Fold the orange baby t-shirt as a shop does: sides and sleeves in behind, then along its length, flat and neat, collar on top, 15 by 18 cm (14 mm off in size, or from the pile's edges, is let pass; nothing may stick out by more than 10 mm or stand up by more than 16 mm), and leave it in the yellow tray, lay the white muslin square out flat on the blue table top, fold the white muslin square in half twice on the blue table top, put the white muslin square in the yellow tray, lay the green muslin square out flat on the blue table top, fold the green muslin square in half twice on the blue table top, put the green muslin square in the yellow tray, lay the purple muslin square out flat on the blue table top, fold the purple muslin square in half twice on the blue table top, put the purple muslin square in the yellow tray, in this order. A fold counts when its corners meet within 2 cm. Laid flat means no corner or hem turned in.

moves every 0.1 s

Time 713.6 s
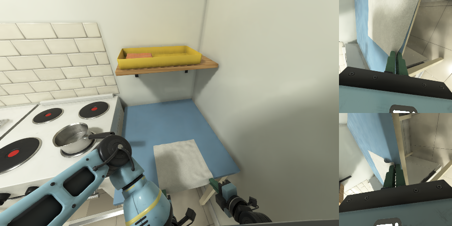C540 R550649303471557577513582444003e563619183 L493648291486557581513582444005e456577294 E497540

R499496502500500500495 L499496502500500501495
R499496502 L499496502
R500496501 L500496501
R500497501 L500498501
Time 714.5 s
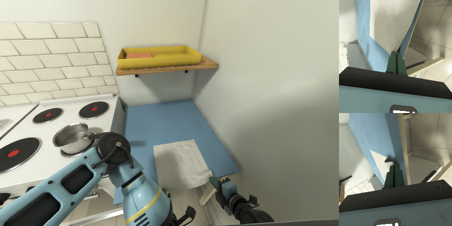C540 R550646304471557577513582444002e562620184 L493646292485557581513582444002e456576295 E497540

R500492501499500500500 L499491502498500499500
R499488503 L499488503497500499500
R499487505498500499500 L499487505497500499500
R499486506 L499487506496500499500e492484507
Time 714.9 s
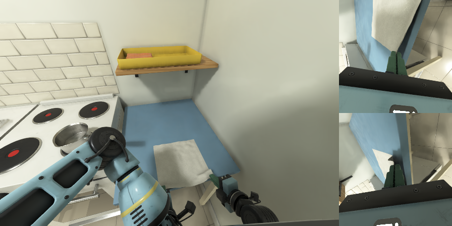C540 R549641305472559576513581443002e561621187 L493641294486561578514579440002e452572297 E497540

R498485506498500500500 L499486507495500499500
R498485508498500500500 L499485508494500499500
R497484510497500499500 L497485510493500499500
R497484513496500499500 L496485513492499499500
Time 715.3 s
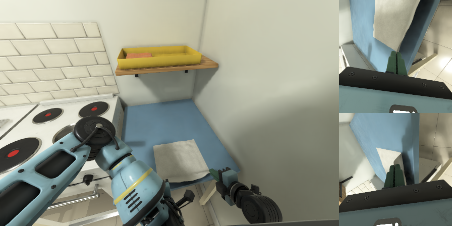C540 R549635308472561574514579440002e559624193 L492635297487567573515574434002e446564300 E497540

R496483516496500499500 L496485516492499499500
R496484518496500499500 L496485518491499498500
R495485519496500499500 L496486519490500498500
R494487521495500499500 L495488520490500498500e474478501
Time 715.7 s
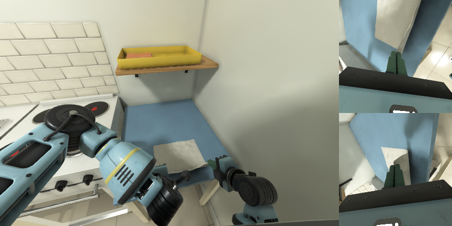C540 R547628316473566570515575435002e557628208 L490628305488578562517563424002e435555302 E497540

R494489523494500499500 L495489522490499499500
R494490524494500498500 L495490524489499499500
R494492525493501497500 L494491525488499499500
R494495525492501497500 L493494525488499498500
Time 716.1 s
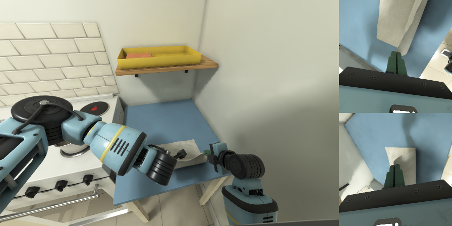C540 R544624327476574563516567428002e554630227 L488624315488587548519549415002e425548301 E497540

R494498525491501497500e499495543 L493497525488499498500
R494502525490500497500 L494501526488499499500
R494506525489500497500 L495504526489499499500
R494509524488500497500 L494508524489500499500
